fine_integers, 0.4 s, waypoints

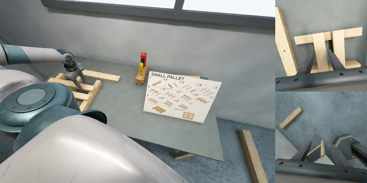R 423 -542 279, 0 0 -100, -91 40 0, 76. L 274 699 94, 0 0 -100, -91 -40 0, 55. Base. Head 37 54. Camera 110 45 729, 47 36 -81, 61 -80 0
42302,-54187,27852,-17121,26307,-36,7636,27392,69890,9390,-26305,17121,67,5455,0,0,0,6501,9392

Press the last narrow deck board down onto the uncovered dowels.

42348,-54199,27829,-17119,26304,-16,7636,27449,69876,9392,-26311,17131,50,1862,8,2,-6,6498,9392
